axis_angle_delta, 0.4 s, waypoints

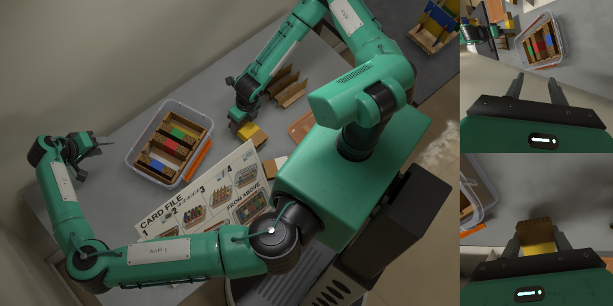R 439 -165 60, -1 13 -99, -13 -98 -13, 61. L 655 226 269, -19 -68 -71, 39 61 -69, 50. Base. Camera -10 584 1749, 22 -35 -91, -80 -60 3

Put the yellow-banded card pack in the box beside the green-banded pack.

right position: 4.5 2.4 9.4; rotation: 0.98 -0.05 0.17 24.0; gripper: 5.1
left position: -2.8 -5.0 -0.2; rotation: -0.19 -0.73 -0.66 25.7
base: 0.0 0.0 0.0
